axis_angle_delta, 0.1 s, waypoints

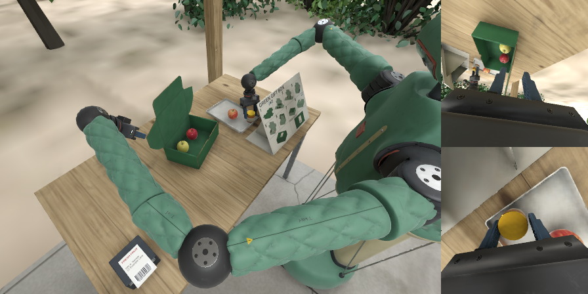R 630 -331 44, -20 19 -96, 70 72 0, 58. L 967 231 281, -4 -58 -81, 100 -2 -3, 35. Base. Camera 450 651 843, 24 -62 -74, -94 -35 -1

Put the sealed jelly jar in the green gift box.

right position: -0.1 0.0 0.0
left position: 0.0 0.0 0.0; rotation: 0.72 -0.19 0.66 0.2
base: 0.0 0.0 0.1
